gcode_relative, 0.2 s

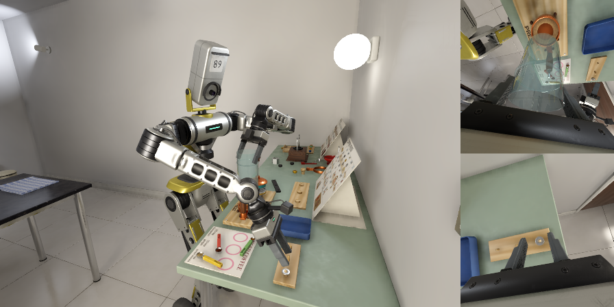R 602 -294 877, 48 14 -87, 27 -96 -1, 42. L 318 -45 1051, -13 -49 -86, 97 -24 0, 88. Base. Camera 818 -798 1314, -59 76 -26, 80 60 -5

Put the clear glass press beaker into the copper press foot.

T2 G91 G1 X-0.7 Y0.5 Z-37.4 A0.0 B0.0 C-0.7 S77.7
